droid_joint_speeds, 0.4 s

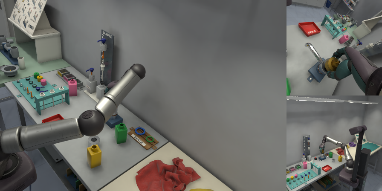R joints 44 74 94 49 -42 101 -83, 616 -82 147, 1 0 -100, -13 99 0, 48, tips 18 14 125, 24 77 126, 7 77 126, -10 42 56, -22 41 51. Torso joints 564. Base. Camera -160 -702 857, 72 41 -55, 56 -82 13

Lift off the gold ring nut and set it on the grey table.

[0.62, -0.24, -0.09, 0.99, -0.08, -1.28, 1.57, 0.40, -0.004, -0.004, 0.000, -0.001, 0.014, 0.000, 0.000, 0.010, 0.000, 0.001, -0.003, 0.016, 0.000, -0.003, 0.011, 0.001, 0.000, 0.000, 0.000]
